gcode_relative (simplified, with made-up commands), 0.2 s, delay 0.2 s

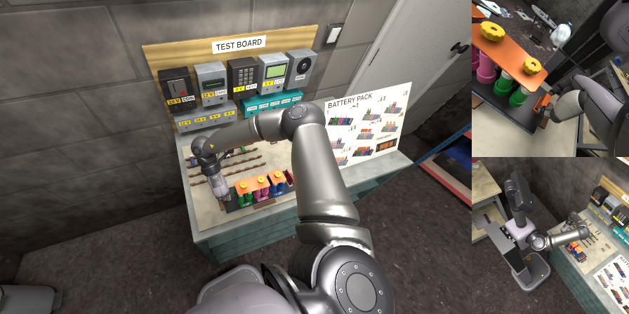R 373 -118 898, -3 -17 -98, -99 12 1, 12, tips 12 23 104, 13 58 105, 6 38 53, -8 36 47. Base. Head -25 52. Camera 118 -33 1464, 56 -26 -79, -42 -91 0

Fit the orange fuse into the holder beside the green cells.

G91 G1 X-0.5 Y-0.6 Z-2.3 A0.0 B0.0 C0.0 S0.0
